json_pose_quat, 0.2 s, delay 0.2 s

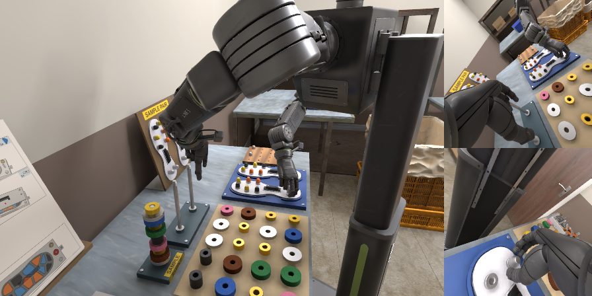R 165 16 43, 2 0 -100, -74 67 -1, 28, tips 12 19 104, 20 59 105, 5 60 105, -8 34 55, -18 33 49. L 264 342 238, 0 0 -100, -54 84 0, 38, tips 13 -5 104, 12 -73 105, 5 -36 63, -9 -33 55, -18 -33 50. Base. Camera -195 779 572, 61 -69 -40, -76 -65 -3
{"right": {"position": [0.165, 0.016, 0.043], "rotation": [0.009, -0.407, 0.913, -0.002], "gripper": 0.028, "thumb": [0.012, 0.019, 0.104], "index": [0.020, 0.059, 0.105], "middle": [0.005, 0.060, 0.105], "ring": [-0.008, 0.034, 0.055], "little": [-0.018, 0.033, 0.049]}, "left": {"position": [0.264, 0.342, 0.238], "rotation": [0.001, 0.280, -0.960, 0.001], "gripper": 0.038, "thumb": [0.013, -0.005, 0.104], "index": [0.012, -0.073, 0.105], "middle": [0.005, -0.036, 0.063], "ring": [-0.009, -0.033, 0.055], "little": [-0.018, -0.033, 0.050]}, "base": [0.000, 0.000, 0.000]}

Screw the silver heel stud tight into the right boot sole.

{"right": {"position": [0.165, 0.016, 0.044], "rotation": [0.003, -0.796, 0.605, -0.002], "gripper": 0.020, "thumb": [0.013, 0.023, 0.104], "index": [0.020, 0.055, 0.105], "middle": [0.005, 0.056, 0.105]}, "left": {"gripper": 0.037, "thumb": [0.012, -0.004, 0.104], "index": [0.012, -0.074, 0.105]}}
